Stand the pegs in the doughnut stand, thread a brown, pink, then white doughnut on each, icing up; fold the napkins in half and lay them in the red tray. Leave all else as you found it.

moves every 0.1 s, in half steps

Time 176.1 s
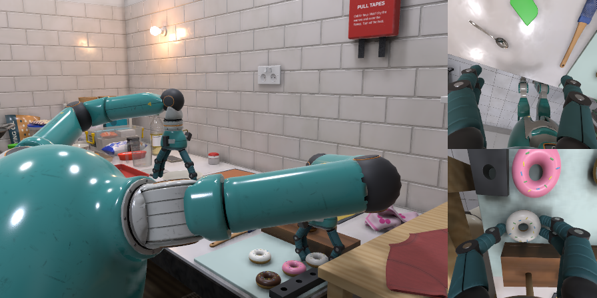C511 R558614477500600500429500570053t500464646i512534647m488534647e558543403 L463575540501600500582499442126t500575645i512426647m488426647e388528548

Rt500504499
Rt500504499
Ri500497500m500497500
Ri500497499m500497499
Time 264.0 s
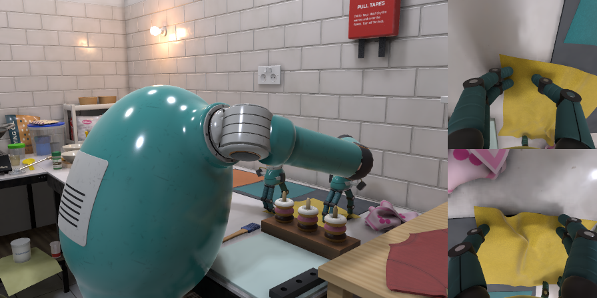C511 R596616557496600498424496435114t500435646i512566647m488566647e580553485 L547615582507600505575491565029t500524645i512477646m488478647e477542612

R508506513 Lm500496501
R509506516t500496500
R511508516
R511508516t500495499
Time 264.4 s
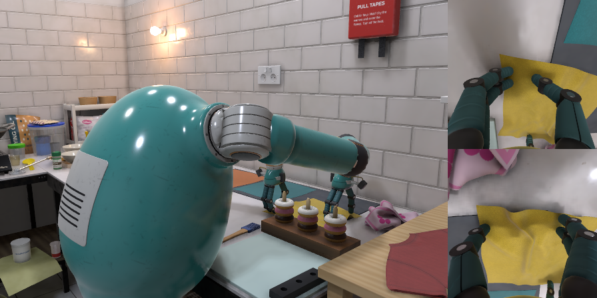C511 R598616560497600498424496435113t500436647i512566647m488566647e578552489 L547615582507600505575491565030t500524645i512477647m488477647e477542612

R509508516
R509508516t500494498
R509508518
R508508520
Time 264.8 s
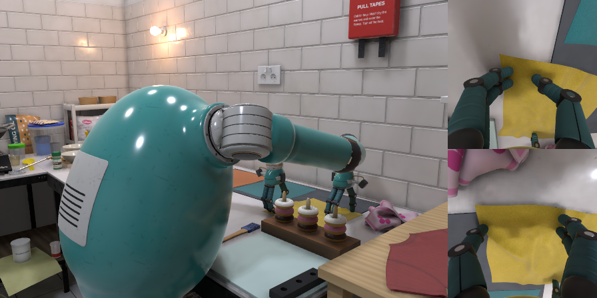C511 R599616563496600498424496435116t500433645i512566647m488566647e576551494 L547615582507600505575491565030t500524645i512477647m488477647e477542611

R508506520t500496499
R509506518 Lm500496501
R507506517
R506506515
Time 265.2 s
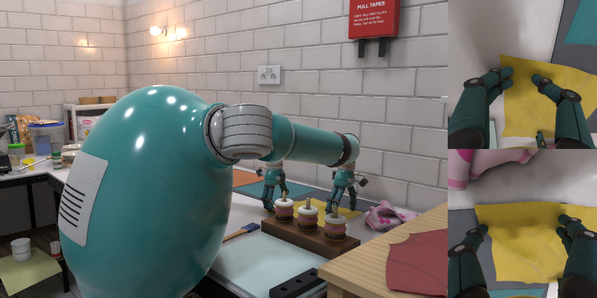C511 R601616567496600498424496435116t500433645i512566647m488566647e571548501 L547615582507600505575491565030t500524645i512477647m488477647e477542611

R504506512
hold
R501506503
hold
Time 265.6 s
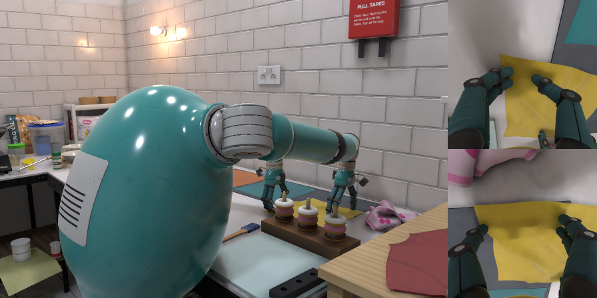C511 R602616568496600498424496435116t500433645i512566647m488566647e569547504 L547615582507600505575491565030t500524645i512477647m488477647e477542612

hold
hold
R498502499 L501502503m500497501
R498496499 L501496503499500502500i500498500
R499488497 L503488503
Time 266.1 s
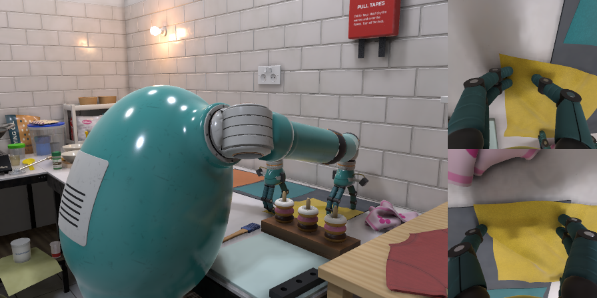C511 R602616568496600498424496435118t500430645i512566647m488566647e569547504 L547615582506600505575492565031t500524645i512476647m488475647e477542612

R497480497500500500500t500499500 L503480503i500500499m500499500
R497480497t500502501 L503480503499500502500i500501500m500502499
R499484497t500504501 L503484503
R500490500 L502490501
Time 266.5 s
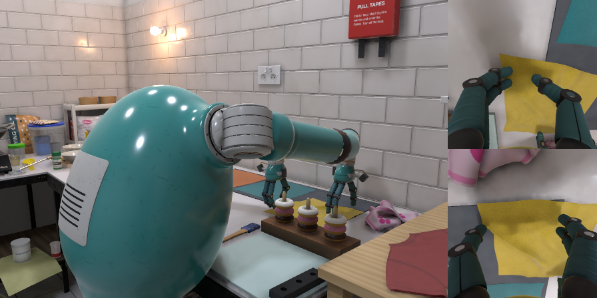C511 R601612567496600498424496435118t500431645i512566647m488566647e571546501 L548611582506600504576493565031t500524645i512476647m488476647e477540612

L500496500m500501500
Lm500501500
hold
R498502499t500504500i500496500m500497500 L502500501
R496500494t500511500i500488500m500489500 L509500505497502501500
